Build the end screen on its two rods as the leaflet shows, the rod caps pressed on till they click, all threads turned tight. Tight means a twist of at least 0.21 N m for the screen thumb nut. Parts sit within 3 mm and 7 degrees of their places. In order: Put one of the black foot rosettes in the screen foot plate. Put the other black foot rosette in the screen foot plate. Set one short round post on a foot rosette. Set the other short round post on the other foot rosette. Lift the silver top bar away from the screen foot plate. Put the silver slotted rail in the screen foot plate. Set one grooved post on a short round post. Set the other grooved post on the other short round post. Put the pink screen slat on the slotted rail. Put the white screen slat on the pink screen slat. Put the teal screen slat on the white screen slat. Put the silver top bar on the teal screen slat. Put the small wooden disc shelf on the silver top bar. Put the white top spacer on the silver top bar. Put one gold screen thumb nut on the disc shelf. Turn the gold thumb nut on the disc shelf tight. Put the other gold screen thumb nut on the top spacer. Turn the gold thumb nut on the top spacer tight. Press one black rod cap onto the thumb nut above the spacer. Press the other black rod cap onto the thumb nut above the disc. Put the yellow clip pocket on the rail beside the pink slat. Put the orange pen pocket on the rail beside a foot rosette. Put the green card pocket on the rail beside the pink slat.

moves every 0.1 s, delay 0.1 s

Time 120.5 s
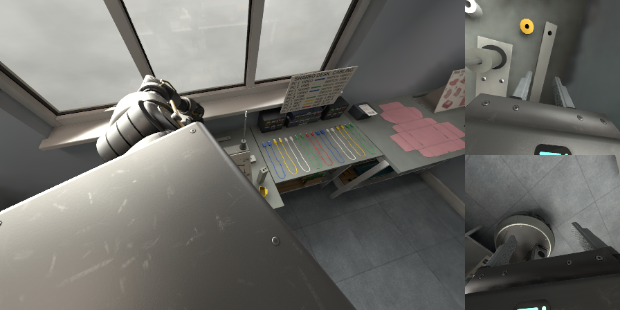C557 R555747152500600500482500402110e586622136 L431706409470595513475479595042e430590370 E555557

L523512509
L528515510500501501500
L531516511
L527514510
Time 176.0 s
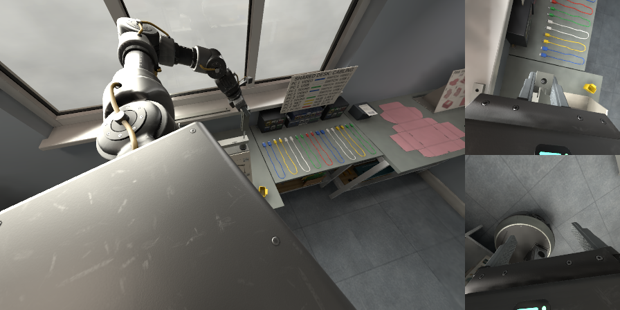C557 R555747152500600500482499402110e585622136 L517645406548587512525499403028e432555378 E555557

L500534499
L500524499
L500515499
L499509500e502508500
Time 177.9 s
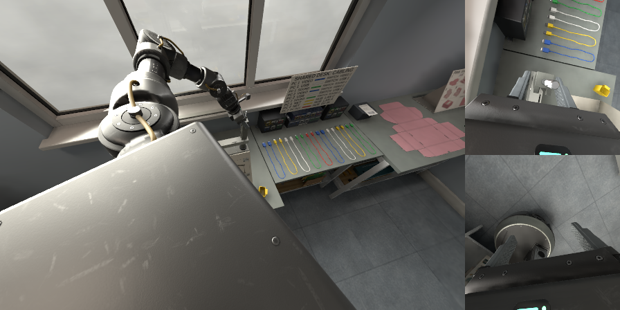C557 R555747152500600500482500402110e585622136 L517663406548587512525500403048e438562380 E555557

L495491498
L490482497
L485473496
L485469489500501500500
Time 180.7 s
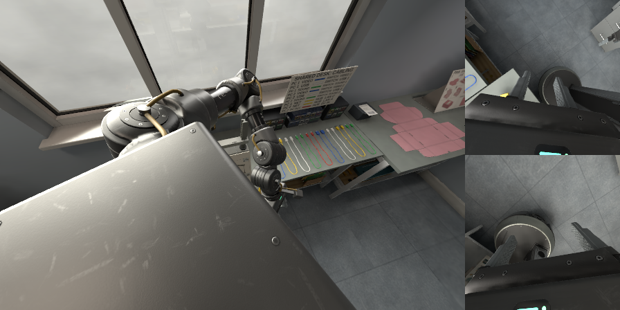C557 R555747152500600500482500402110e585622136 L545666284541587471442500418048e506584368 E555557

L488521457500508500500e516533473
L490517465500506500500
L493511477500504500500
L495506487
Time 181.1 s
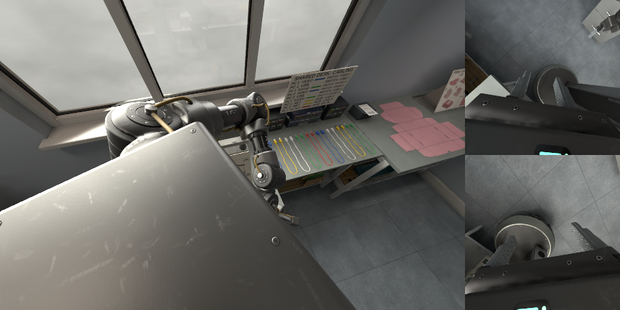C557 R555747152500600500482500402110e585622136 L541674268537587467434500425048e514598357 E555557

L498503495
hold
L500500500
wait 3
L499500501
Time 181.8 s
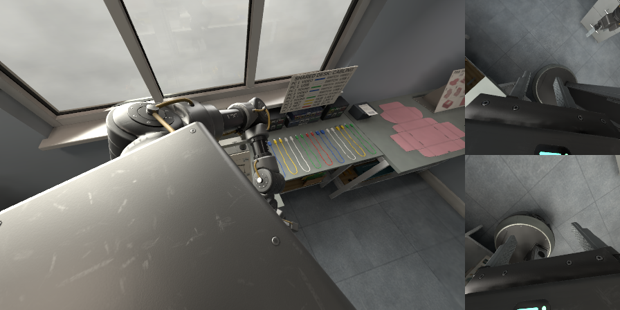C557 R555747152500600500482500402110e585622136 L540676265537587467433500425048e514601354 E555557

hold
hold
hold
B500500502
B500500507
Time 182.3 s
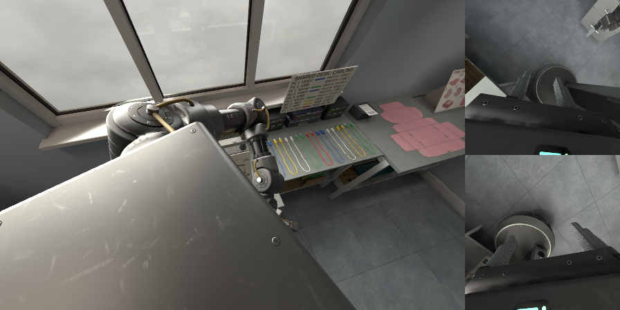C557 R555747152500600500482500402110e585622136 L540676265537587467433500425048e514601355 E555557

B500500516
B500500525
B500500533
B500500541
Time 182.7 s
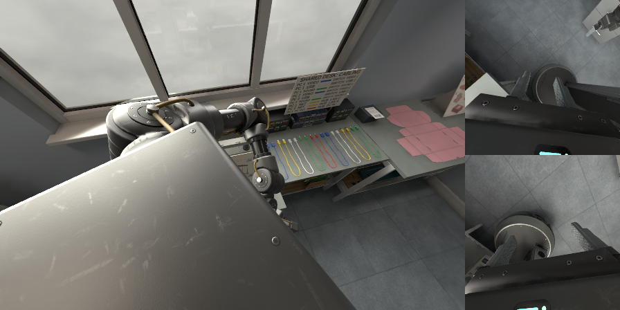C557 R555747152500600500482500402110e585622136 L540676266537587467433500425048e514601355 E555557

R500500501 B500500548
B500500555
B500500560
B500500567
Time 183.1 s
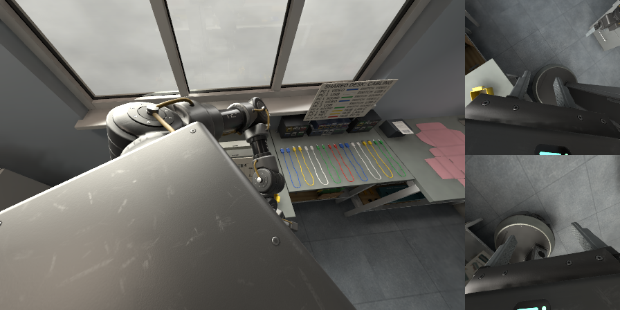C557 R555747152500600500482500402110e585622136 L540676266537587467433500425048e514601355 E555557

L499500501 B500500571
R501499501 B500500575
B500500578
B500500581
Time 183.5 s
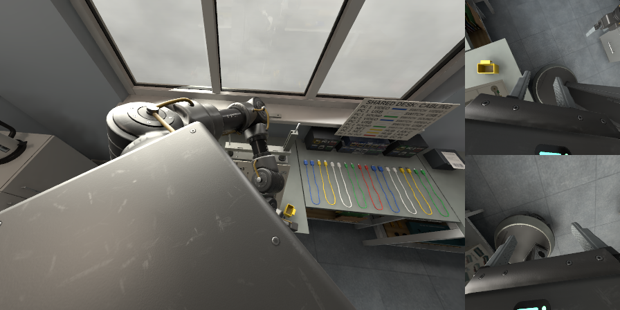C557 R555747152500600500482500402110e585622136 L540676266537587467433500425048e514601355 E555557

B500500582
B500500583
B500500583
B500500583
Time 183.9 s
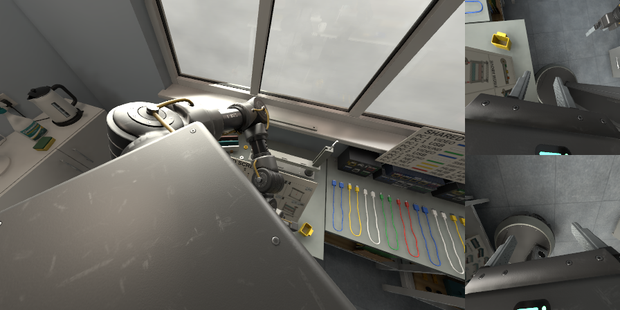C557 R555747152500600500482500402110e586622136 L540676266537587467433500425048e514601355 E555557

B500500581
B500500578
B500500574
B500500569
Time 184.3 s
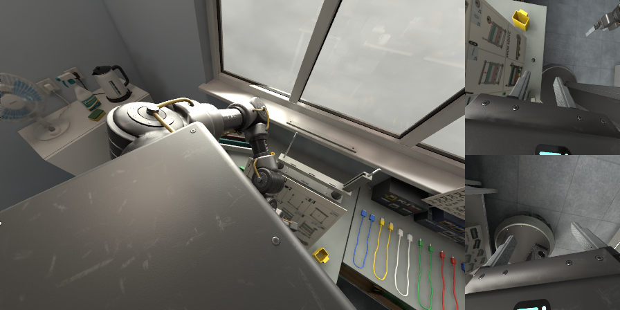C557 R555747152500600500482500402110e586622136 L540676266537587467433500425048e514601355 E555557

B500500564
B500500559
R499500499 B500500552
B500500545
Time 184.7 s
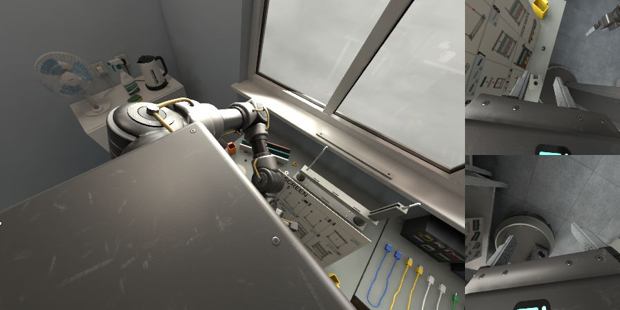C557 R555747152500600500482499402110e586622136 L540676266537587467433500425048e514601355 E555557

B500500538
B500500530
L501500499 B500500522
B500500514
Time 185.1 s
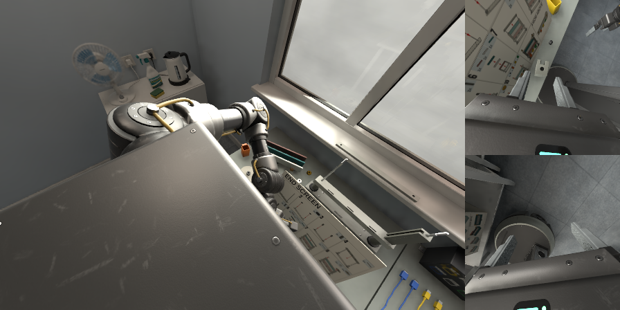C557 R555747152500600500482499402110e586622136 L540676266537587467433500425048e514601355 E555557

R500500499
hold
hold
hold
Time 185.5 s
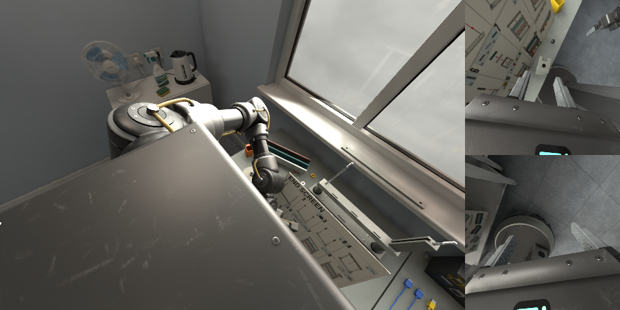C557 R555747152500600500482499402110e585622136 L540676265537587467433500425048e514601354 E555557

hold
L502504498
L504510496
L507517493500501500500
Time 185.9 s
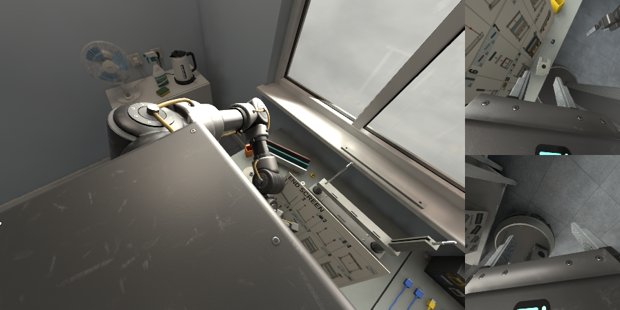C557 R555747151500600500482499402110e585622135 L541677265537587467433500425048e514601354 E555557

L510521491
L510522490
L509521491
L507517494
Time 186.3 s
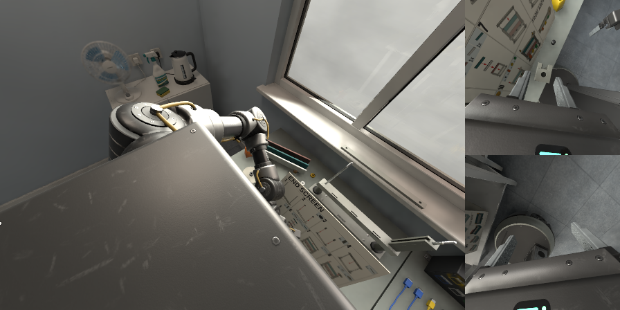C557 R555747152500600500482500402110e585622136 L544686261537587466433500426048e514607350 E555557

L505512496
hold
hold
L500500500
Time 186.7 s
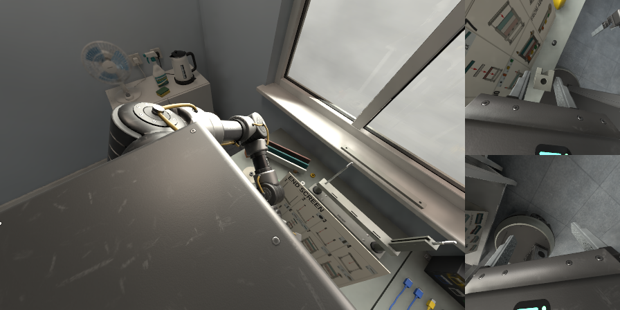C557 R555747152500600500482500402110e585622136 L546690260537587466433500426048e513611347 E555557

hold
L500500500500500500460
L500500501500500500460
L500500501500500500460
L500500500500500500466
hold
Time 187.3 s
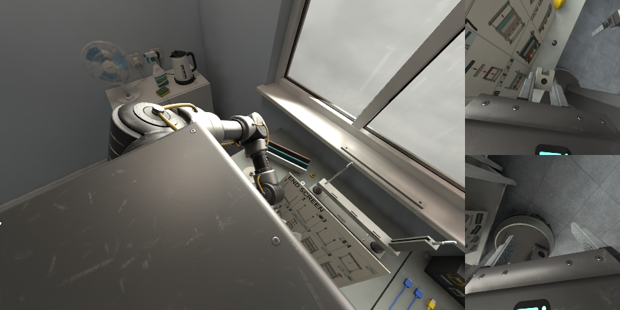C557 R555747152500600500482500402110e585622136 L546690260537587466433500426028e513611347 E555557

hold
L500499500
L499493501
L499485504
L503474508500501500500
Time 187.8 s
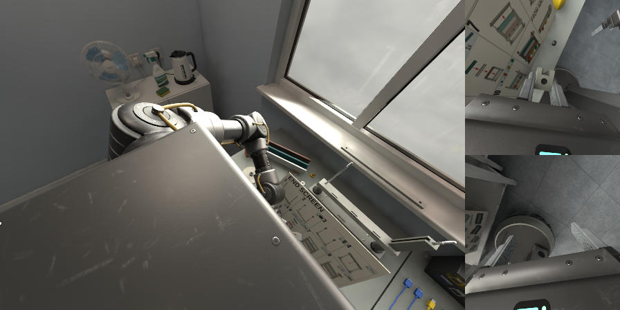C557 R555747152500600500482500402110e585622136 L546688260537587466433500426028e514610347 E555557

L509465513e517468512
L516457516500502499500e521457514
L520452518500503499500
L520450518500503500500
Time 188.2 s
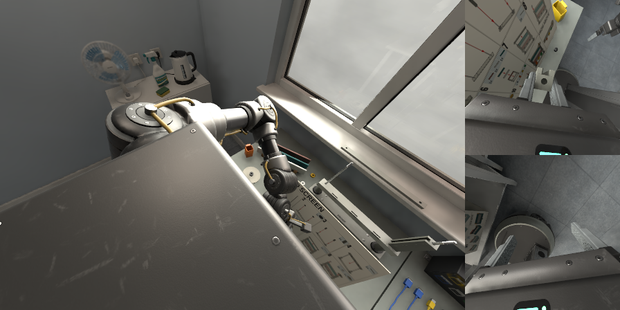C557 R555747152500600500482500402110e585622135 L551673266537586465431500428028e519598352 E555557

L519449518500502500500
L519450518500502500500
L520450518500503499500
L520450519500503499500e500445509
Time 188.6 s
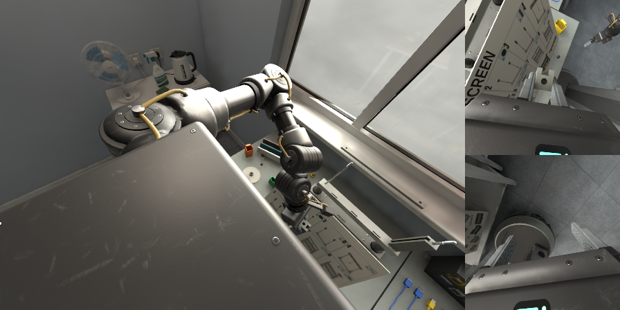C557 R555747152500600500482500402110e585622136 L559652273535586464429500430028e525576358 E555557

L520451519500503500500
L521452520500503500500
L523452521500503499500
L524454523500503499500
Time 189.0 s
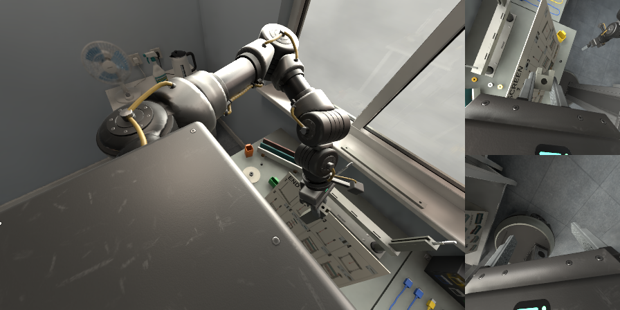C557 R555747152500600500482500402110e585622136 L567631282534586463425500433028e524554362 E555557

L526455524500503499500
L527459526
L529461528500502499500e490472501
L532465530500503500500
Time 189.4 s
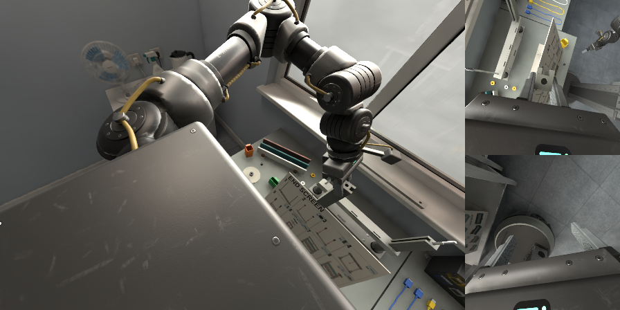C557 R555747152500600500482500402110e585622135 L580611293533586461423501437028e517537365 E555557

L535469532500503499500
L537477534500503499500
L539482537
L539490537500502500500
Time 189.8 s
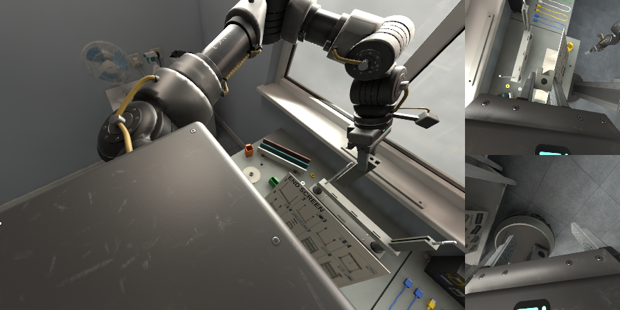C557 R555747152500600500482500402110e586622136 L594601306531586459420501440028e517532364 E555557

L540495537501502499500
L539501536501502499500
L536506535
L528511528500501499500
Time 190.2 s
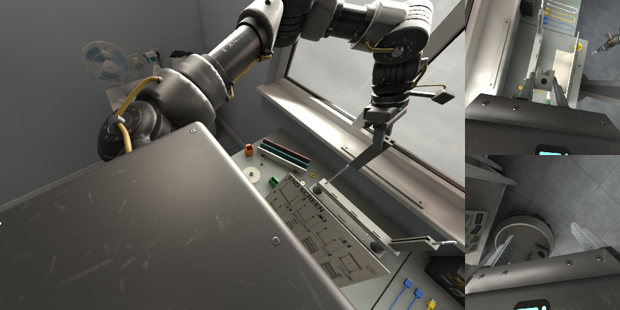C557 R555747152500600500482500402110e585622136 L612600323530586458418501443028e527532355 E555557

L519512519
L510512509
L503511503501500500500
L500509500
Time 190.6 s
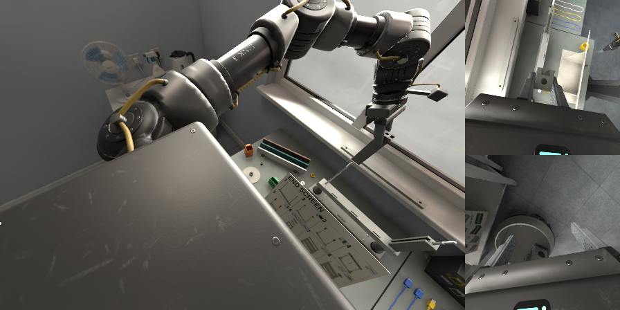C557 R555747151500600500482499402110e585622135 L617605328530586458418502443028e531535352 E555557

L499508500
L499505500
hold
hold
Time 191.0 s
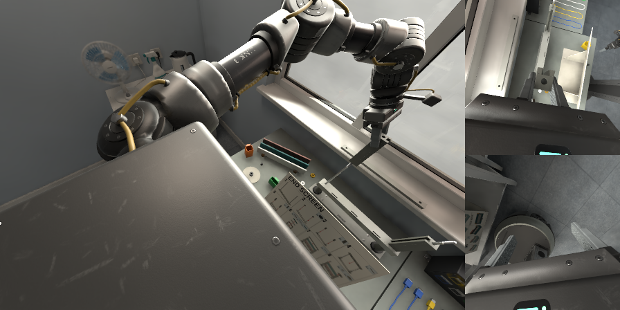C557 R555747151500600500482499402110e585622135 L617608328530586459417502444028e532537352 E555557

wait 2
L499502500
L499505499
L499506499
L499504500
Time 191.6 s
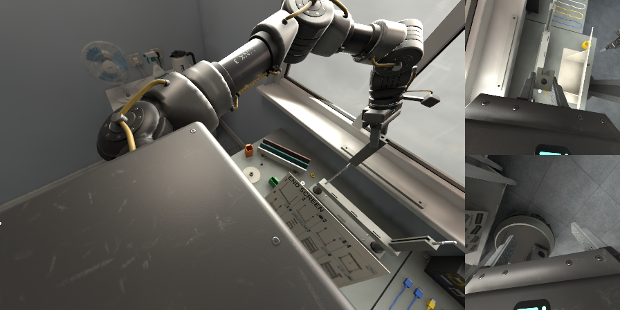C557 R555747152500600500482500402110e585622136 L617609328530586459417502444028e532537352 E555557

L500504500
L500503500
L500502500
hold
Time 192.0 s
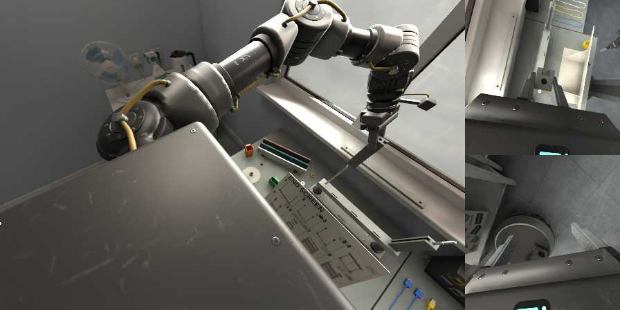C557 R555747152500600500482500402110e585622136 L617611328530586459417502444028e532539352 E555557

hold
hold
L499503500
L499507500
L499511500
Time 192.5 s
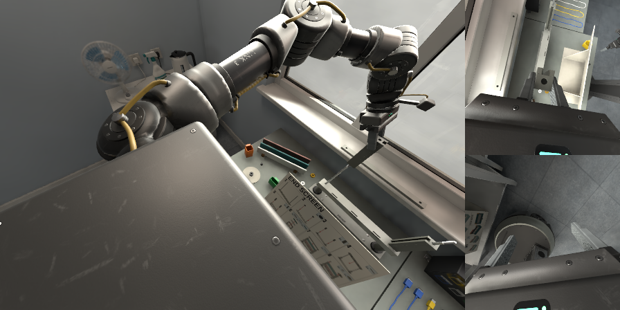C557 R555747152500600500482500402110e585622136 L617612328530586459417502444028e532539352 E555557

L499512500
L499511500
L499508500
L499507500
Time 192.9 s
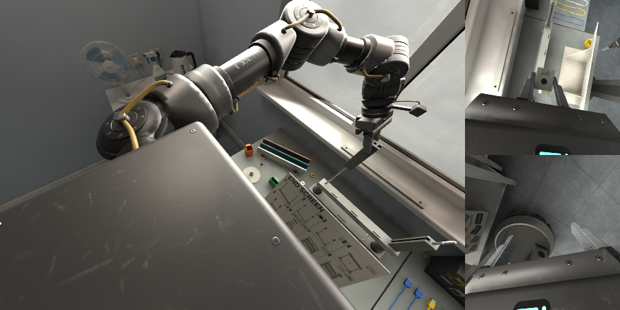C557 R555747152500600500482499402110e585622135 L617617328530586459417502444028e532543353 E555557

L499505500
L499503500
hold
hold
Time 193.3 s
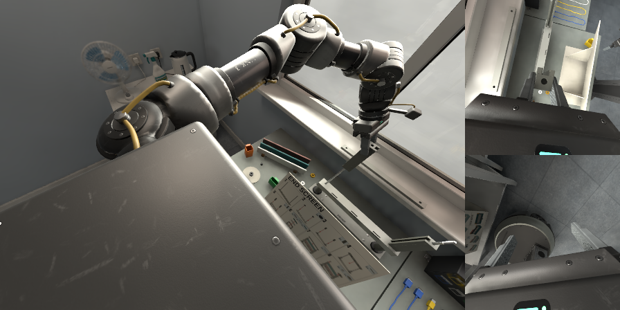C557 R555747152500600500482500402110e585622136 L617619328531586458418502444028e532544353 E555557

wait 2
L500505500500500501500
L501512500500500502500
L502519500500500503500
L502524500
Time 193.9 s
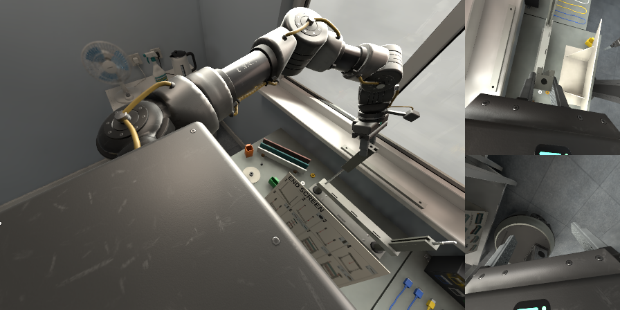C557 R555747152500600500482500402110e585622136 L617622328530586459418501443028e534545352 E555557

L501532499
L500541500
L500546500
L499548501
